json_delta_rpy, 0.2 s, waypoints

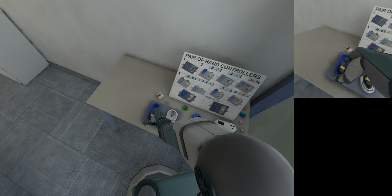R 35 498 71, -43 23 -87, 59 81 -7, 25, tips 16 19 125, 15 75 126, 6 43 74. Base. Head 77 60. Camera -45 238 764, 11 48 -87, 98 -22 0

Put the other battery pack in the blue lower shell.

{"arm": {"position": {"x": 14.8, "y": 18.5, "z": 1.0}, "thumb": {"thumb_x": -0.1, "thumb_y": 0.2, "thumb_z": 0.0}, "index": {"index_x": 0.0, "index_y": -0.2, "index_z": 0.0}, "middle": {"middle_x": 0.0, "middle_y": 0.1, "middle_z": 0.2}}}
